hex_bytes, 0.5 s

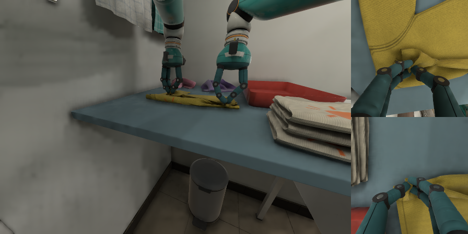R 155 87 350, -10 97 -24, -92 0 40, 0, tips 0 -7 145, 12 5 147, -12 6 147. L -19 84 487, -6 99 -10, 75 -3 -66, 0, tips 0 10 145, 12 -1 146, -12 -3 146. Base. Head 17 23. Camera 121, 0 39 92, 100 0 0

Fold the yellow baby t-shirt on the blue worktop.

8B08247C37F07027FBFF78008008008008008008008008006DE8586E78258976D4FEC800800800800800800800800800800800800800800
